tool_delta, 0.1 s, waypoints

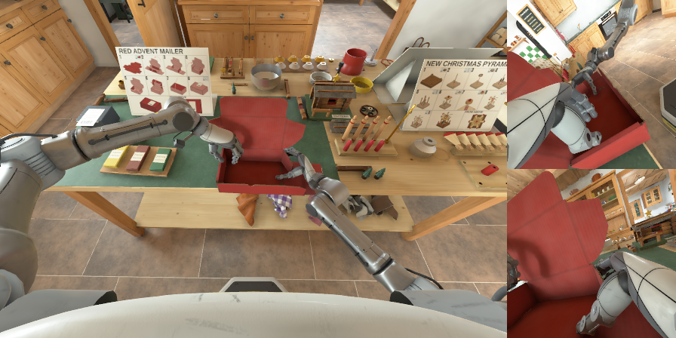R 108 633 475, -84 46 29, 18 -27 94, 93, tips 10 -2 134, 24 109 135, 6 107 135, -12 102 131. L -93 561 443, 7 100 -1, -100 7 1, 28, tips 15 -28 133, 24 -72 135, 7 -73 134, -11 -73 131. Base. Head 0 54. Camera 1428, 0 81 58, 100 0 0

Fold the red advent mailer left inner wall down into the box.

R492498503499499497502t500496499i501498501m500500500r500501500 L505464505498500503516t499507501i500491500m500492501r500491500 B500500500
